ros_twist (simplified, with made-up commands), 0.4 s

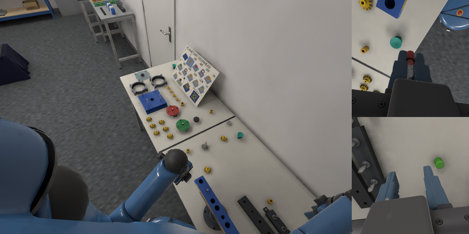R 383 -497 121, 0 1 -100, 73 -69 -1, 41. L 328 70 202, 14 -8 -99, -89 43 -16, 13. Base. Camera 102 24 908, 59 20 -78, 32 -95 0

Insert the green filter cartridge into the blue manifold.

right_twist: {linear: {x: 0.048, y: -0.148, z: -0.083}, angular: {x: 0.00, y: 0.00, z: 0.00}}
right_gripper: {position: 0.041}
left_twist: {linear: {x: 0.000, y: 0.000, z: 0.000}, angular: {x: 0.00, y: 0.00, z: 0.00}}
left_gripper: {position: 0.006}
cmd_vel: {linear: {x: 0.000, y: 0.000}, angular: {z: 0.000}}
